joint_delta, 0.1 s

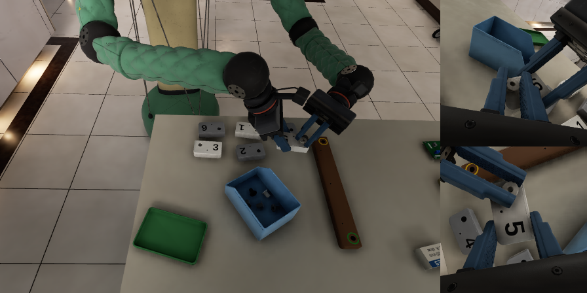R joints 59 -3 -50 65 -123 76 -26, 923 281 84, 15 54 -83, 97 -26 0, 41. L joints 30 35 -14 88 -88 53 -42, 938 321 100, 60 -76 -26, -75 -64 14, 16. Torso joints 693. Camera 1284 54 569, -59 11 -80, 13 99 4

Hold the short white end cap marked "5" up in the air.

R499502503505502498500490 L495501500505490488463484
